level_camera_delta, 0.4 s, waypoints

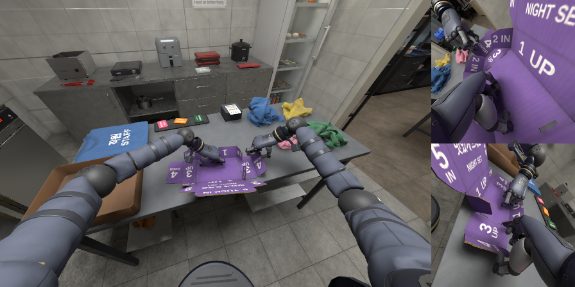R 199 530 455, -6 100 1, -99 -6 9, 27, tips 16 18 106, 16 78 107, 6 44 74, -10 40 66, -21 39 60. L -19 580 440, 0 100 3, -100 0 -7, 30, tips 16 -16 107, 16 -79 107, 6 -44 74, -10 -40 66, -21 -39 59. Base. Camera 1418, 0 69 72, 100 0 0

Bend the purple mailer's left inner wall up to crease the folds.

R515499500499500501499t500500500i500500500m500500499r499500500l500500500 L494530498497500501510t503506499i498489504m500500499l500500500 B500500501
